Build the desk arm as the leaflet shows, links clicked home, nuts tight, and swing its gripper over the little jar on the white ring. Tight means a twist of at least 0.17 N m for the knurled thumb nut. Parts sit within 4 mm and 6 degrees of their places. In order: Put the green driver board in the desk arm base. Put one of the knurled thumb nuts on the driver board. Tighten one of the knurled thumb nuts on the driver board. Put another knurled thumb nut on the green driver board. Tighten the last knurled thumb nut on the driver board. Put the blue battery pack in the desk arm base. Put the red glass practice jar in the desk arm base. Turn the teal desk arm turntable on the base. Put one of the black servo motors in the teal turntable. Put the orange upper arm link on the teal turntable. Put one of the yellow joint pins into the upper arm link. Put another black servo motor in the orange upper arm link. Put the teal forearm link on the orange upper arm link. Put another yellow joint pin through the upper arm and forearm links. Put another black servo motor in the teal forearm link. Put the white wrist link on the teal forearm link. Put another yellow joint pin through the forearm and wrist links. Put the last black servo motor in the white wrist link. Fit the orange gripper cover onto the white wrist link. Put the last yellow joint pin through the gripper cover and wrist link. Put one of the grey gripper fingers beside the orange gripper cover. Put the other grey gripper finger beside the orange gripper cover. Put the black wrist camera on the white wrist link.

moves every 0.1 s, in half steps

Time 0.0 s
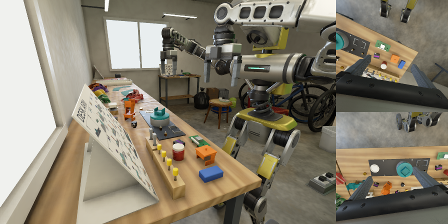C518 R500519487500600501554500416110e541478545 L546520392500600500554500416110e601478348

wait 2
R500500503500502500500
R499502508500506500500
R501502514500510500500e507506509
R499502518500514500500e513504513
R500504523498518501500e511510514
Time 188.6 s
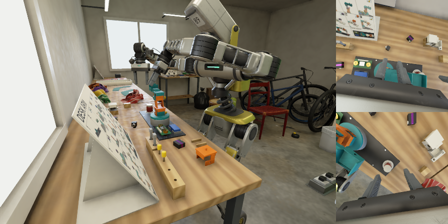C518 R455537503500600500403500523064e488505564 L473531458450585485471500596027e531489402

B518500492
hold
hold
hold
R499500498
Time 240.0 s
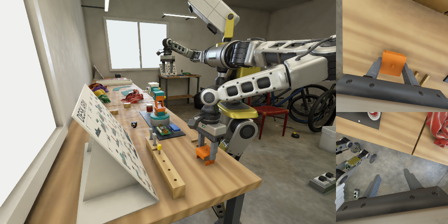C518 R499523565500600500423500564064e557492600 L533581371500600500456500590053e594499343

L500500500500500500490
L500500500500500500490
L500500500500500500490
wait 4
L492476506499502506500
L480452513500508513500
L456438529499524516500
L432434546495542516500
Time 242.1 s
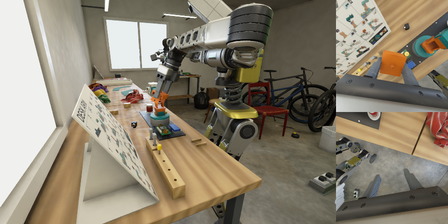C518 R499523565500600500423500564064e557492600 L488535418463593506552516584053e542481351

L449434598499534508500
L453436600501532507500
L457438604502528503500
L462442608504526499500e440464577
L466446610506526498500e447468582
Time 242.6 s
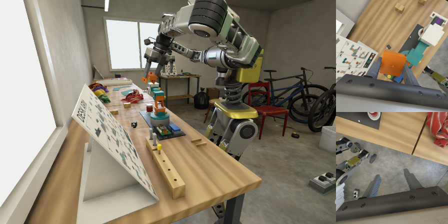C518 R499523565500600500423500564064e557492600 L476518446463592517573517566053e523471370

L471448613506524495500
L477456617505522491500
L482466620506520488500
L489482623505518484500
L495500621500516480500
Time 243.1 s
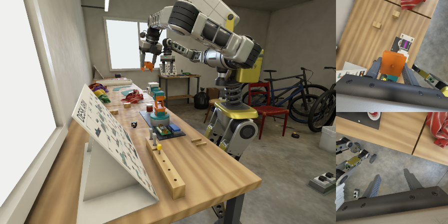C518 R499523565500600500423500564064e557493600 L470508479478594527587506549053e510467398

L499528607491512482500
L503554589481510485500
L505582559468508492500
L504594535460508498500
L500582513466506501500
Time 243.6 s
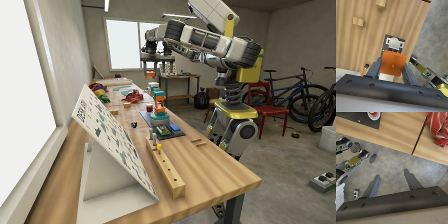C518 R499523565500600500423500564064e557493600 L471524500492599507592505540053e507474431

L500560500477502503500
L499532496
hold
L500500500
hold
hold
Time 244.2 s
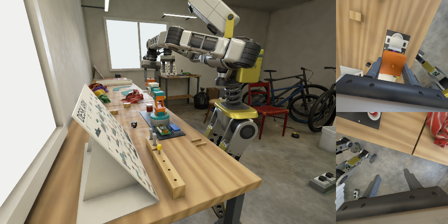C518 R499523565500600500423500564064e557493600 L471532500491600497592510538053e508477437

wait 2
L500502500
L501506502500502500500
L500510503
L500512503
L501512502
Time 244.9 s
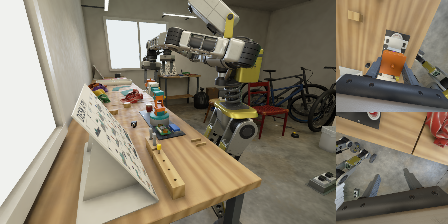C518 R499523565500600500423500564064e557493600 L471535500491600497592510537053e508478437

L503512500
L502510499
L500510500
L500512500
L500512500
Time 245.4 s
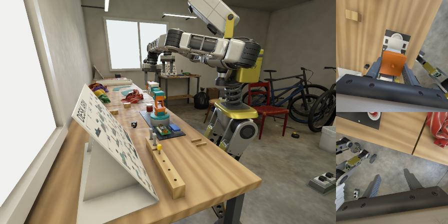C518 R499523565500600500423500564064e557493600 L472538500491600497592510537053e507479437

L500510500
L497506500
L496502498499500498500
L496502498501500494500
L497504500504500489500
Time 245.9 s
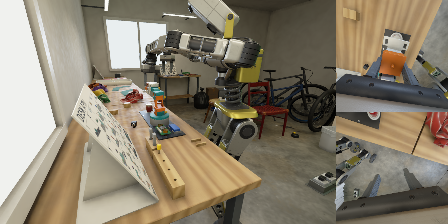C518 R499523565500600500423500564064e557493600 L471539500493600497592508537053e507481437

L497504500506500488500
L499506498504500492500
L500510500502500496500
L500512500
L501510502
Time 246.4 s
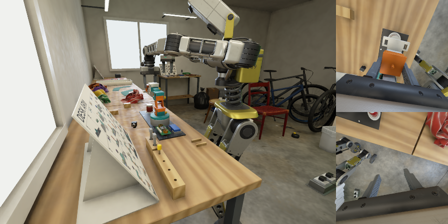C518 R499523565500600500423500564064e557493600 L471541500500600500593500537053e507483437

L500508500
L500510500
L500510500
L500510500
L500508500
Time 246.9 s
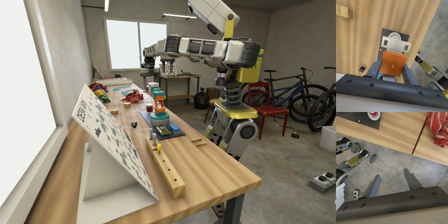C518 R499523565500600500423500564064e557493600 L471544500500600500593500537053e507485437

L500508500
L500508500
L500508500
hold
hold
L500500500
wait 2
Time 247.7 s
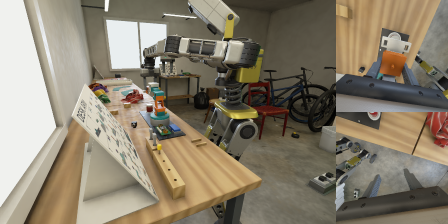C518 R499523565500600500423500564064e557493600 L471544500500600500593500538053e506485437

hold
L500500500500500500514
L500500500500500500512
hold
hold
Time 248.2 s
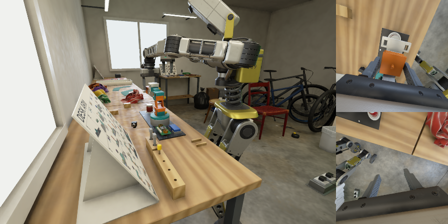C518 R499523565500600500423500564064e557493600 L471544500500600500593500537065e506485437

L498494501
L498474501
L502450499500496500500
L503430488502482503500
L505422474506466508500
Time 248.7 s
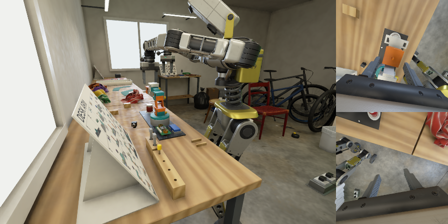C518 R499523565500600500423500564064e557493600 L471535499499600501590501543065e507480435

L510432444509452511500
L517452418511440511500
L523476399515428513500
L524496388520422512468
L524510388526418510500
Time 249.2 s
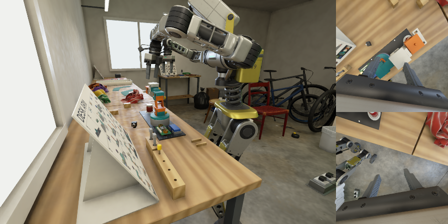C518 R499523565500600500423500564064e557493600 L476524476483598508551501586065e509468404

L524518388527418509500
L525524392531418507500
L523526396532418505500e562512384
L521528400536420505500e571522389
L522530402540422502500
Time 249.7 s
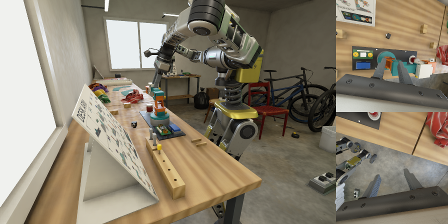C518 R499523565500600500423500564064e557493600 L482530445464591520471469591033e524471369

L522532402544424501500
L521532403546426500500
L521532403547426499500
L521534403550428496500
L520534401555432495500
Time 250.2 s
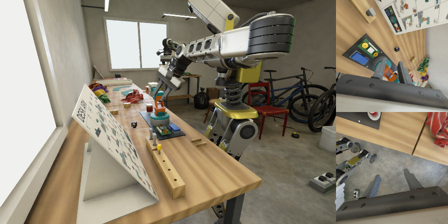C518 R499523565500600500423500564064e557493600 L488539418448580529426441530033e555488345

L521536400556434494500
L521536397558436493500
L521538397559438492500e640534508
L522540394563442489500
L521540393564446491500
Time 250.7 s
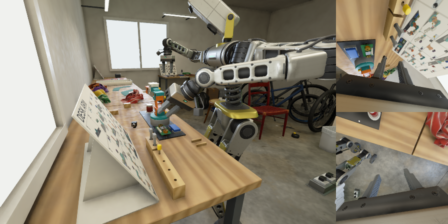C518 R499523565500600500423500564064e557493600 L494550390434566537426453452033e593499343

L521542393563450489500e577520524
L519544397560456489500e556534523
L513546409554462491500e533546520
L505548425548468493500e514548515
L497546457535478493500e495540506
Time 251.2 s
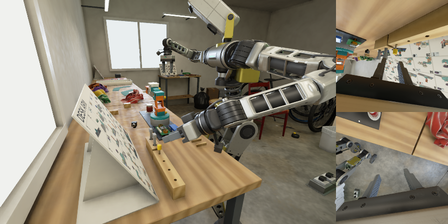C518 R499523565500600500423500564064e557493600 L497562365425552541449494414033e607509349

L491538485521488494500
L493520498509494498500
L498506501
hold
hold
hold
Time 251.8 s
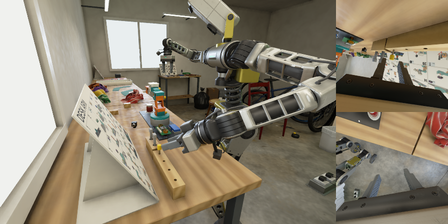C518 R499523565500600500423500564064e557493600 L496566365424550541453500412033e605512349

L500500500
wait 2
L483508508
L469514516e450470475
L467514516e435448469
L475516514e440450475
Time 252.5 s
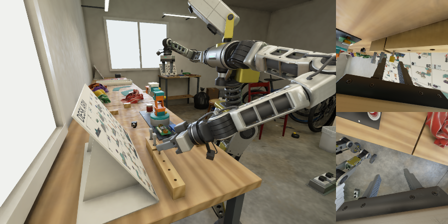C518 R499523565500600500423500564064e557493600 L491569367424550541452500412033e596507345

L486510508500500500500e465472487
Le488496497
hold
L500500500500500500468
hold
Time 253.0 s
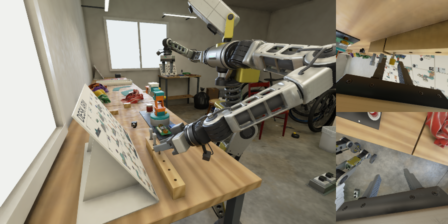C518 R499523565500600500423500564064e557493600 L489570369424550541452500412033e592503343

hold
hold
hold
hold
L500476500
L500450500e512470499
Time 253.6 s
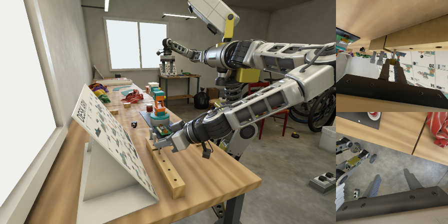C518 R499523565500600500423500564064e557493600 L489566368424550541453500412014e593503343

L500426500
L498410501
L500402500
L500404500
L497426500
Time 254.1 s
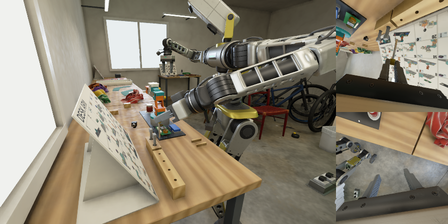C518 R499523565500600500423500564064e557493600 L490543368424551541452500412014e599492345

L497456500
L498480501
hold
hold
hold
B501500496
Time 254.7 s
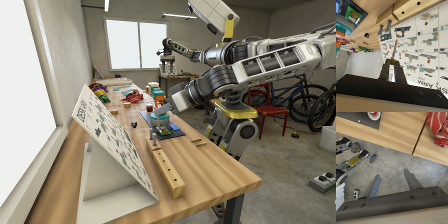C518 R499523565500600500423500564064e557493600 L489539369424550541452500412014e600491345

B502500484
B504500466
R501500502 L498500501 B506500450
L497500502 B508500441
R501500502 B508499441
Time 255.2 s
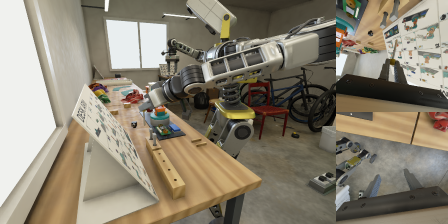C518 R511523576500600500432500574064e573493603 L473539383431550552441500420014e580491344

B507499447
B505500460
L502500499 B503500477
R498500497
L503500498
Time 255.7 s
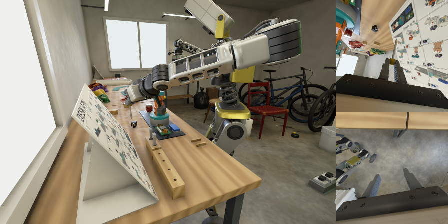C518 R522523585500600500442500582064e587493604 L460539399438550560431500428014e561491346

hold
hold
hold
L504476512498506507500
L509450528493514513500
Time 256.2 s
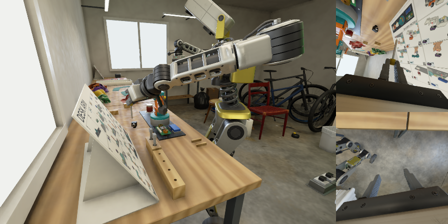C518 R521523585500600500442500582064e587493604 L461537399438549561430499429014e562491346

L520436558487526515500
L529434584482538516500
L536438599476546518500e476502498
L539446606472550519500e456510499
L542452609469552519500
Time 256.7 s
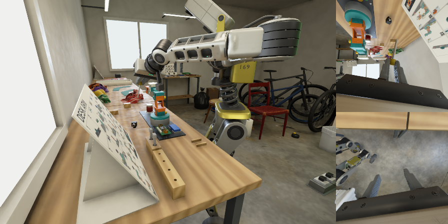C518 R522523585500600500442500582064e587493604 L469520421453553570412474461014e558490346

L543460611466552519500
L543466611466554521500
L541470612464554523500
L541476612464552523500
Re499500498 L540480611466552524500e354500573
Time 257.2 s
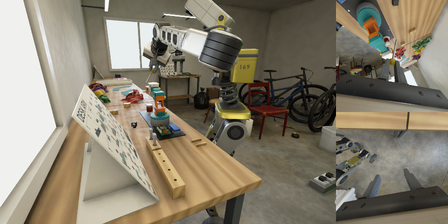C518 R522523585500600500442500582064e587493604 L481511452476570567414453519014e526495353

L540486613468550525500e360482594
L540494613469544522500
L540502613471540518500
L539510612469536516500
L536522611467532516500
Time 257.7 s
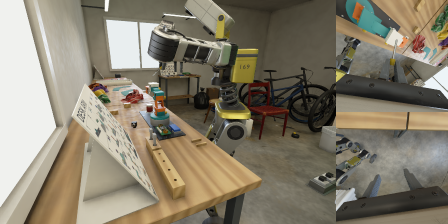C518 R522523585500600500442500582064e587492604 L492511482486585551441451564014e492487386

L533534608465526514500
L529552599461518515500
L523568588456512519500
L513586569450506524500e510474659
L502600549446502529500
